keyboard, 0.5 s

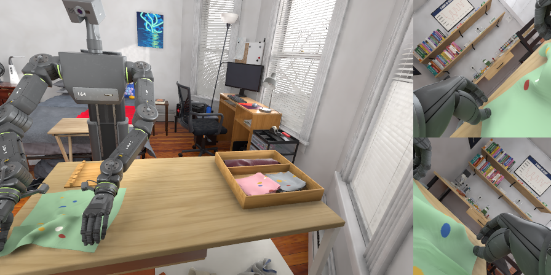R -473 481 368, 18 85 -50, 28 -53 -80, 12, tips 12 28 104, 17 52 105, 3 53 105, -11 53 102, -23 55 92. L -271 481 413, 6 86 -50, -9 50 86, 12, tips 13 -28 104, 17 -53 106, 4 -53 105, -11 -53 102, -23 -55 92. Base. Camera 499, 3 37 93, 100 -8 0

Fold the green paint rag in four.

R> d5 r2 s8 z13 thumb 1 -1 0 L> d15 w2 z7 thumb 0 3 1
